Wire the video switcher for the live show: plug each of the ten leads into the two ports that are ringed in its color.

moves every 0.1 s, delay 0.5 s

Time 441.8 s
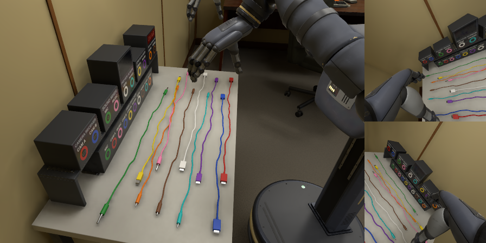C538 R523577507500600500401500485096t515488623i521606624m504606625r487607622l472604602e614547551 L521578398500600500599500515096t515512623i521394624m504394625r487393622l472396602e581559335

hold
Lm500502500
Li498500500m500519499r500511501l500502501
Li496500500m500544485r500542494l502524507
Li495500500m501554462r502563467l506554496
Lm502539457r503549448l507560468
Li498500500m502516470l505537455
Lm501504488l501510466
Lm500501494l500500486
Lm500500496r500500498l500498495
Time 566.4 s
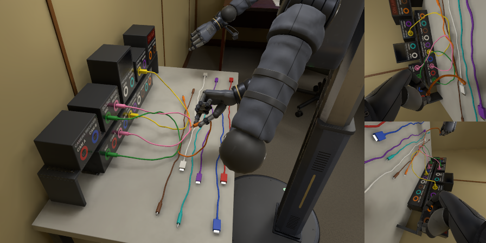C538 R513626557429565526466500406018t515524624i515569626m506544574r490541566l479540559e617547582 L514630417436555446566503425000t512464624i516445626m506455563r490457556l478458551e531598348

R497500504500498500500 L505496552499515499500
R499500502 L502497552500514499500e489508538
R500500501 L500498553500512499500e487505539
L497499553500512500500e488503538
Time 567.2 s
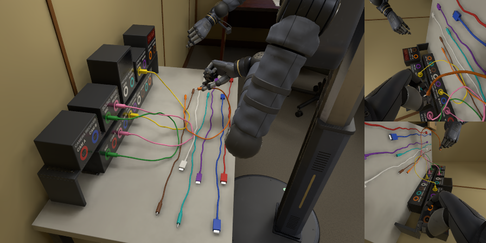C538 R510625565426566514481500402018t515524624i515569626m506544574r490541566l479540559e611545582 L520625463420555477528501404000t512464624i518445626m506455563r490457556l478458551e539616376

L490502552500512499500e484490532
L489503551500512499500e486489529
L486505549501512499500e485487526
L479513543501511499500
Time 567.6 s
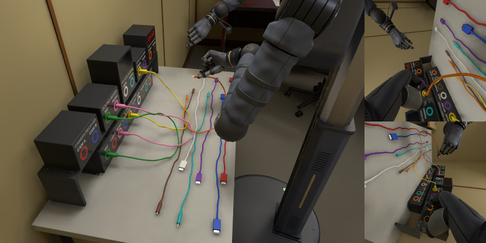C538 R510625565426566515481500402018t515524624i515569626m506544574r490541566l479540559e611545582 L518625487417555490513500401000t513464624i518445626m506455563r490457556l478458551e534616393

L471522536500508499500
L464530524500505499500
L460534514501503499500
L458537507501502500500
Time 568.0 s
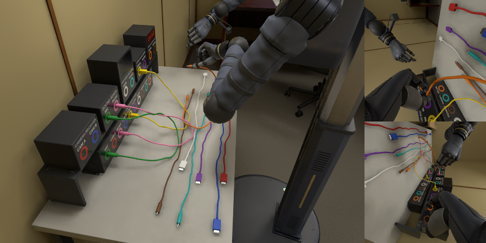C538 R510625565426566515481500402018t515524624i515569626m506544574r490541566l479540559e611545582 L513626510417556504495499400000t513464624i518445626m506455563r490457556l478458551e527612408

L458537505500502500500
L462535504500502499500
L467530504t505484495i501514495
L476522502500501500500
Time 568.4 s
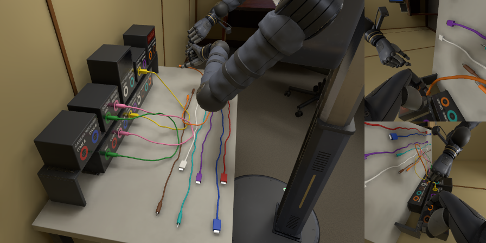C538 R510625565426566515481500402018t515524624i515569626m506544574r490541566l479540559e611545582 L501636524418557512485499401000t513464624i518445626m506455563r490457556l478458551e523607416

L485514500
L493507500t504487496i502513495
Lt502491497i501509497m500500499
Lt502493498i501507498m501500500r500500501
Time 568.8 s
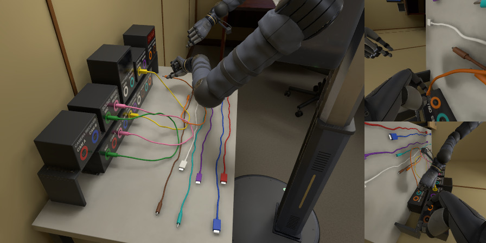C538 R510625565426566515481500402018t515524624i515569626m506544574r490541566l479540559e611545582 L484651527419557514482500402000t513464624i517445626m506455563r490457556l478458551e521605418

Lm500500501r500501501l501500501
Lt501492498m500500502r500501501
Li501508497r500501501
hold
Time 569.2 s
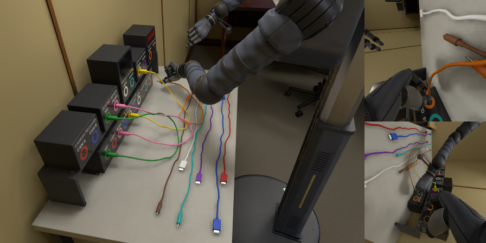C538 R510625565426566515481500402018t515524624i515569626m506544574r490541566l479540559e611545582 L479656528419557515482499402000t515464625i516444626m506455563r490457556l478458551e521604421

hold
hold
L497501501500500499500
L495501502500499498500
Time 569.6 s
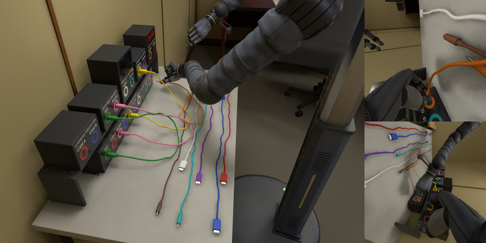C538 R510625565426566515481500402018t515524624i515569626m506544574r490541566l479540559e611545582 L479656528419557515482499402000t515465625i516443626m507455564r490458557l479458552e521604421

L492501503500499497500
L491501503500499497500e494493507
L490501503500498497500t500492497i501507498l500501501e493491508
L491501503e493491508
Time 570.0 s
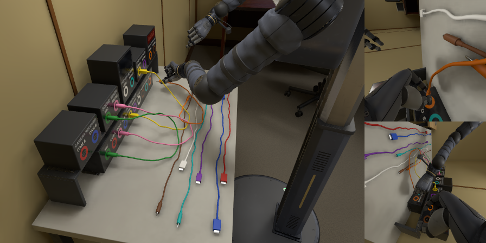C538 R510625565426566515481500402018t515524624i515569626m506544574r490541566l479540559e611545582 L479656528419557515482499402000t515465625i516444626m507455565r490458557l479458552e521604421

L492500503500499499500e494492506
L493500501e495494504
L495500501e495494503
L496500500e495494502
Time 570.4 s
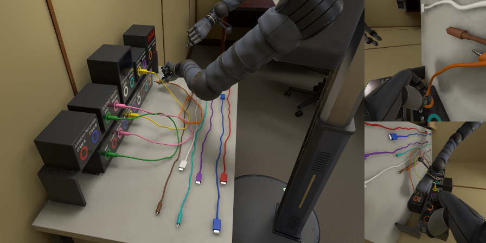C538 R510625565426566515481500402018t515524624i515569626m506544574r490541566l479540559e611545582 L475657529421560513483500401000t515465625i516444626m507455565r490458557l479458552e519602424

L497499500e496495502
L497500500e496496501
Le497497501
L499500500
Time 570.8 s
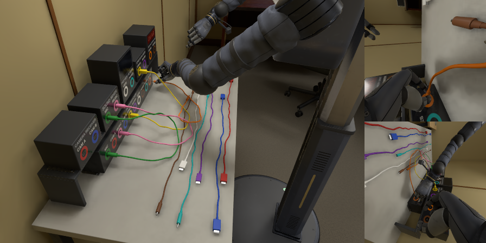C538 R510625565426566515481500402018t515524624i515569626m506544574r490541566l479540559e611545582 L472657530422561512485500401000t514465624i516444626m507455565r490458558l478459553e517599427

L498499500
hold
hold
L499500500
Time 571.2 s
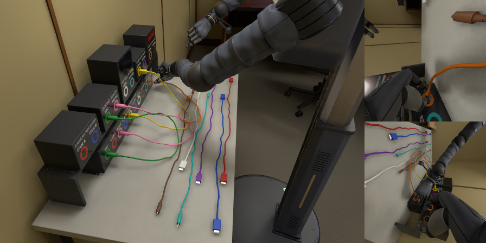C538 R510625565426566515481500402018t515524624i515569626m506544574r490541566l479540559e611545582 L471658530422561512485500401000t514465624i516444626m507455565r490458558l478459553e515597427

Lt500493498i501508497
hold
Lt500491498i502509497
L498500500t501490497i502510497l500499499
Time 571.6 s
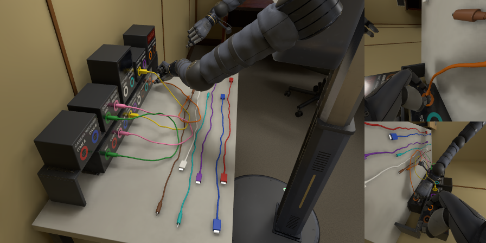C538 R510625565426566515481500402018t515524624i515569626m506544574r490541566l479540559e611545582 L470657530422561512485500401000t514465624i516444626m507455565r490458558l478459553e515596428

L497500501499500500500t501489497m500500499r500499499
L497499501495501501500
L496500501491501502500t500487496i501512496m500500498
L495500501488501502500t501485495i502514495r500500499l500500499
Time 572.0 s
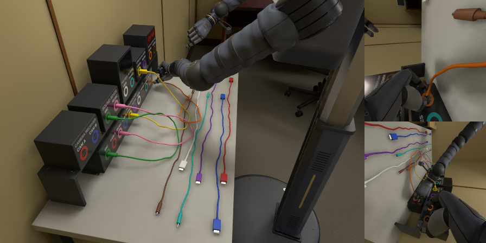C538 R510625565426566515481500402018t515524624i515569626m506544574r490541566l479540559e611545582 L470658530422561512485500401000t514465624i516444626m507455565r490458558l478459553e515596428

L495500501488501502500t501484494i502516494
L497500500498500500500t502482494i503517493
L497500498510500498500t502480493i504519492
L496500496517500497500t502479492i504520491
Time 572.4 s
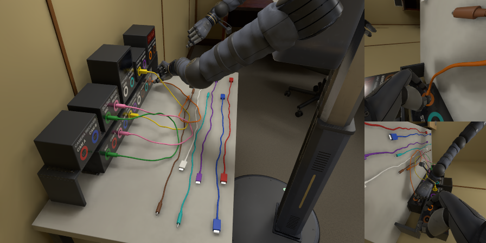C538 R510625565426566515481500402018t515524624i515569626m506544574r490541566l479540559e611545582 L469657531422561510484495401000t514465624i517444626m507455564r490457557l478458552e514595429

L496500497519500497500
L497500498518500497500
L497501498514500498500
L497501500502500500500
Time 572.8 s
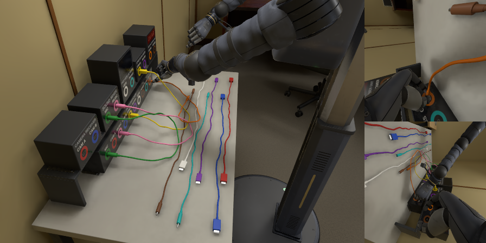C538 R510625566426566514481500402018t515524624i515569626m506544574r490541566l479540559e611545582 L469657531421561506483488402000t513464624i516445626m507455563r490457556l478459551e513591433

L497501501490500502500e485482510
L497500503484500503500
L497501502481500504500
L497501502482500504500
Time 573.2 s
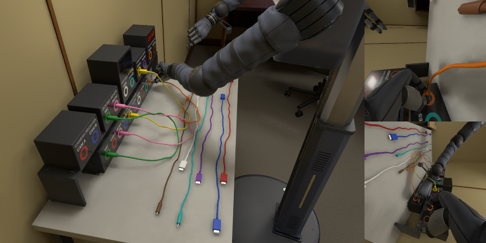C538 R510625565426566515481500402018t515524624i515569626m506544574r490541566l479540559e611545582 L468657531424561522483514402000t513464624i516445626m507455563r490457556l478459551e516599425

L496500501485500503500
L496500500496500500500
L496500499507500498500
L496501497511500498500e499508486
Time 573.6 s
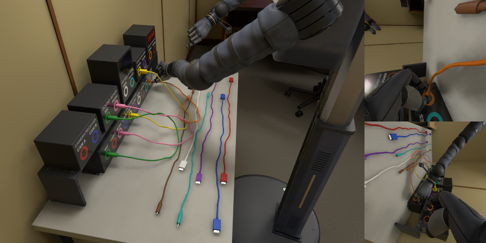C538 R510625565426566515481500402018t515524624i515569626m506544574r490541566l479540559e611545582 L468657531422562513483500401000t513464624i516445626m507455563r490457556l478459551e514596428

L496501497511500498500e498506488
L496501498507500499500
hold
hold
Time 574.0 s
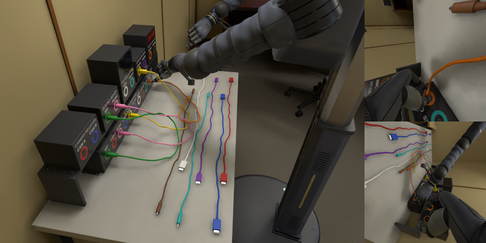C538 R510625565426566515481500402018t515524624i515569626m506544574r490541566l479540559e611545582 L468657531421561506483487402000t513464624i516445626m507455563r490457556l478459551e512590434

hold
L497500499t503485495i503515494
L499500500t501495498i501505498
L499501500t500501500i500499500
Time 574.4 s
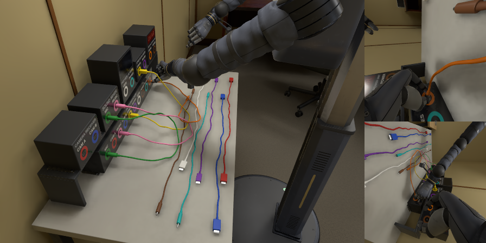C538 R510625565426566515481500402018t515524624i515569626m506544574r490541566l479540559e611545582 L468657531422562513483500401000t513464624i516445626m507455563r490457556l478459551e512593429

Lt500502500i499498500
L499501499500501499500t500503500i499497500
L500502499500502498500t500504500i499496500
L501503498500502497500t501505500i499494500m500501505r500500503l501501504
L501503498t501502500m500501504r500501504l500501503
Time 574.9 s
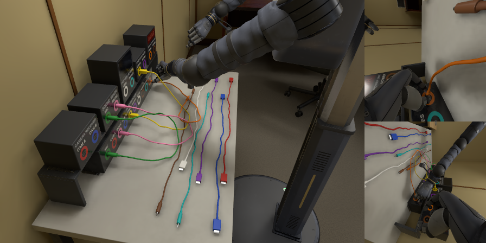C538 R510625565426566515481500402018t515524624i515569626m506544574r490541566l479540559e611545582 L468657531422562513483500401000t513464624i517445626m507455563r490457556l478459551e512593429

Lt502500500m500501507r500502507l501502506
Lr500501504l500500503
Lm500499504r499499503l500500503
Lm500500502r500500502l500500502
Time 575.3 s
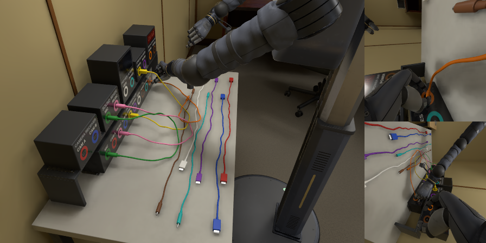C538 R510625565426566515481500402018t515524624i515569626m506544574r490541566l479540559e611545582 L468658531423563514482500402004t513468624i516441626m507455563r490457556l478459551e511593429

Lt500496500i500506499m499500504r500501503l501501503
L501500500499500499500
L501499501t501496500i501506500
Lt500496500i500504500
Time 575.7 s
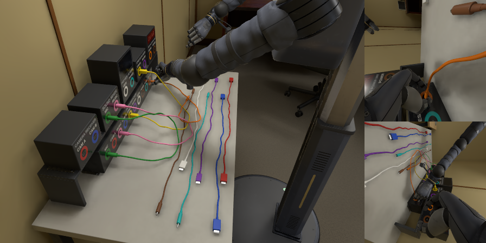C538 R510625565426566515481500402018t515524624i515569626m506544574r490541566l479540559e611545582 L468658530425564515481500402008t514470624i515436626m507457570r490459563l478460556e511592428

Lt500501500i500504500
Lt500499500i500501500
Lt501487496i502512496m500500498r500500499l500500499
L500499499t503475491i504522490m501500497r500500497l500500497
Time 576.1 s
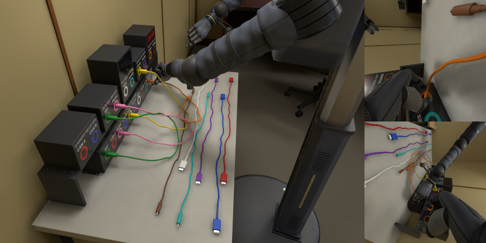C538 R510625565426566515481500402018t515524624i515569626m506544574r490541566l479540559e611545582 L468659530425564515481500402003t515467624i516441625m506457574r490460566l479461559e511592428

L500498499499500500500t504469486i506528485m501500497l501500497
L498499500495501501500m500500497r500500497
L496499501491501502500i505529484m500500497r500500497l501499497
L495499501488501502500i506528485m500500497e499489515
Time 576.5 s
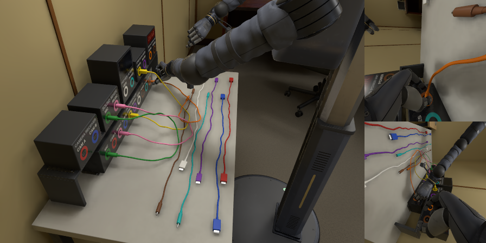C538 R510625565426566515481500402018t515524624i515569626m506544574r490541566l479540559e611545582 L469658530425565514481500402002t515467625i516443626m506456575r490460566l479461560e511592429

L493499501488501502500m500500497r500500497l500500498e502492514
L493499500498501501500m500500497r500499497l500500498e502501501
L493499498510500499500e501510487
L493499497517500497500m500500497r500499498l500499498
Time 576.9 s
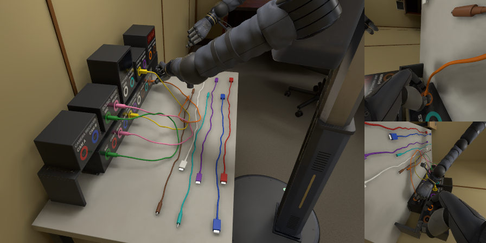C538 R510625565426566515481500402018t515524624i515569626m506544574r490541566l479540559e611545582 L468658530425565513480497402000t515463624i516445625m507456571r490460563l479461557e510590430

L492499497519500497500
L492499497518499497500t501472487m500500497r499499498
L492499497514499498500
L492499498503499501500m500499499r500499499l500499499
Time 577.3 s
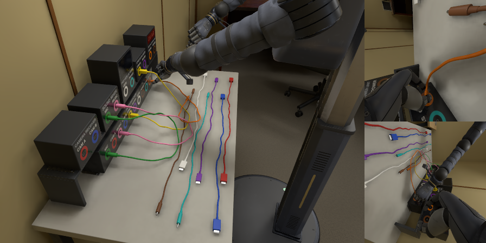C538 R510625565426566515481500402018t515524624i515569626m506544574r490541566l479540559e611545582 L468658531424565507479485403000t517463624i516446625m506456567r490459559l479460554e510588434

L492499499492500503500
L492499500488500503500
L492499500489499503500
L492499499493499502500
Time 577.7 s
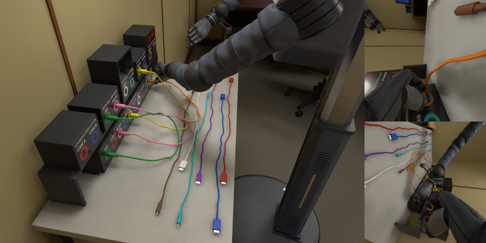C538 R510625565426566515481500402018t515524624i515569626m506544574r490541566l479540559e611545582 L468658531428565523479511403000t517463624i516446625m507456564r490458557l479459552e514597425

hold
Lt499472486r499499500
hold
L493499498t498474488i505526487
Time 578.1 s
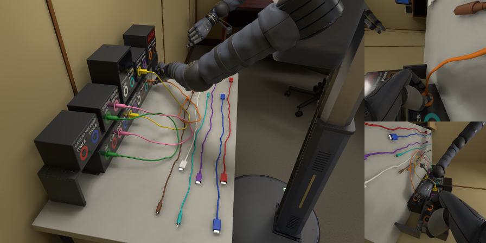C538 R510625565426566515481500402018t515524624i515569626m506544574r490541566l479540559e611545582 L468658531427565521478506403000t518463624i516446625m507455563r490458556l478458551e512595426

L498499499t498478491i504523489
L504500499500500500500t498481492i504520491
L507499500t498483494i502518492
L509498500t499487496i502514495r500500499
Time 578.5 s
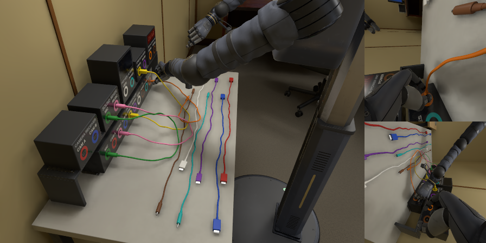C538 R510625565426566515481500402018t515524624i515569626m506544574r490541566l479540559e611545582 L468658531426565517478500402000t518463624i516446625m507455563r490457556l478458551e511592428

L509497500t501487496
Lt504486495i497510495
hold
hold
